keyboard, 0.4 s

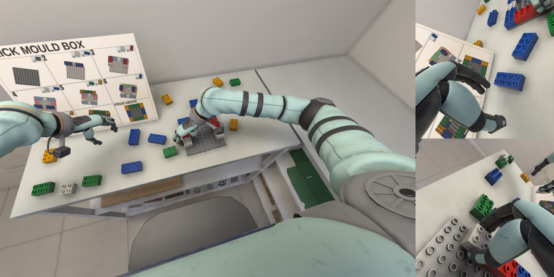R -59 506 268, 1 100 -4, -96 0 -29, 25, tips 13 19 104, 20 57 105, 6 57 104. L -318 443 252, 0 100 0, -50 0 -87, 46, tips 13 -10 104, 20 -69 105, 6 -69 106. Base. Head -15 53. Camera 530, 3 87 49, 100 -4 0

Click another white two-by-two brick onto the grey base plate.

R> r14 w1 x15 L> w1
